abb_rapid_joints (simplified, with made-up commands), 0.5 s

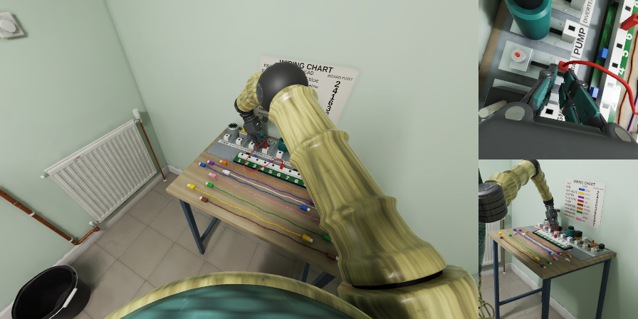R joints 108 -16 1 53 -18 -74 138, 913 -90 49, -20 -43 -88, -90 43 0, 15. Torso joints 681. Base. Camera 133 3 683, 72 2 -69, 3 -100 0
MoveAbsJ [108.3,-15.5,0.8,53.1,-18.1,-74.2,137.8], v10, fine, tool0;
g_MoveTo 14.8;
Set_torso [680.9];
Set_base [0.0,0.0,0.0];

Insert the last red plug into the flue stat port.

MoveAbsJ [108.2,-15.4,1.0,52.7,-18.0,-74.7,137.4], v10, fine, tool0;
g_MoveTo 26.0;
